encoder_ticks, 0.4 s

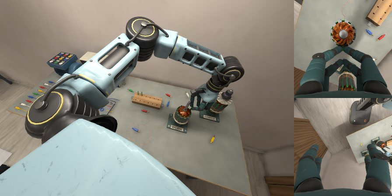R joints 24 145 4 91 -33 115 94, 273 -389 589, 0 0 -100, 0 100 0, 112, tips 19 -66 131, 19 66 131, -19 66 131, -19 -66 131. L joints 101 16 -111 81 -73 82 115, 479 57 188, -12 8 -99, 58 82 0, 2, tips 18 9 131, 19 -10 131, -19 -6 130, -19 6 130. Torso joints 774. Base. Head 42 54. Camera 107 48 645, 43 39 -81, 67 -74 0
2321,3695,2093,3085,1669,3359,3121,112,19,-66,131,19,66,131,-19,66,131,-19,-66,131,3192,2228,789,2967,1219,2980,3358,2,18,9,131,19,-10,131,-19,-6,130,-19,6,130,774,0,0,2048,2527,2663

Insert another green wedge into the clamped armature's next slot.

2321,3695,2093,3085,1669,3359,3121,112,19,-66,131,19,66,131,-19,66,131,-19,-66,131,3180,2225,782,2963,1210,2967,3358,0,18,1,127,19,3,125,-19,3,125,-19,-3,126,774,0,0,2048,2526,2662
